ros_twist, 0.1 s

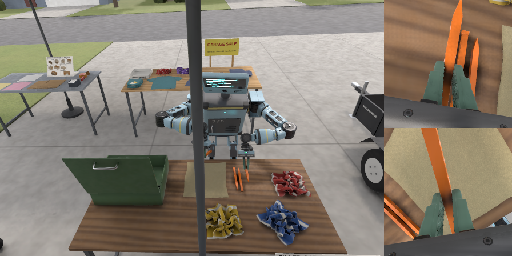R 483 -170 186, 24 3 -97, -49 -86 -14, 13. L 518 129 107, 64 -1 -77, 0 -100 1, 13. Base. Camera 1727 -137 1265, -83 -7 -56, -5 100 -5

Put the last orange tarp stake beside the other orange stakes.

right_twist: {linear: {x: 0.006, y: -0.016, z: -0.038}, angular: {x: 0.10, y: 0.27, z: -0.61}}
right_gripper: {position: 0.008}
left_twist: {linear: {x: 0.010, y: -0.042, z: -0.046}, angular: {x: 0.00, y: 0.00, z: 0.00}}
left_gripper: {position: 0.000}
cmd_vel: {linear: {x: 0.000, y: 0.000}, angular: {z: 0.00}}
